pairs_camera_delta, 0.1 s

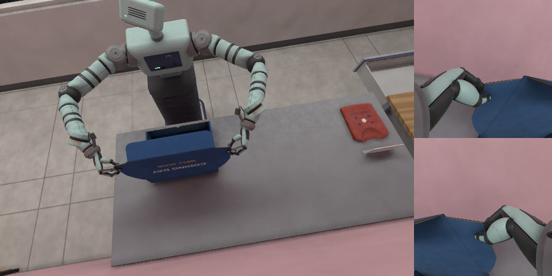R -368 130 829, 90 23 36, -8 92 -39, 0, tips 12 32 105, 16 42 105, 4 45 104. L 93 50 835, -78 52 34, -39 -84 38, 0, tips 13 -34 104, 19 -43 106, 4 -47 105. Base. Camera 1889, -6 -40 -92

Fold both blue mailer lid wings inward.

R: position x=+0 y=-7 z=+4 rotation rx=+0.5 ry=+3.0 rz=+6.9 thumb thumb_x=+3 thumb_y=+18 thumb_z=-8 index index_x=+0 index_y=-8 index_z=-4 middle middle_x=+0 middle_y=-3 middle_z=-1 | L: position x=-2 y=-8 z=+3 rotation rx=-0.9 ry=-2.8 rz=-6.4 thumb thumb_x=+1 thumb_y=-14 thumb_z=-5 index index_x=-2 index_y=+11 index_z=-5 middle middle_x=+0 middle_y=+3 middle_z=-1 | base forward=+0 left=+0 turn_left=+0.0
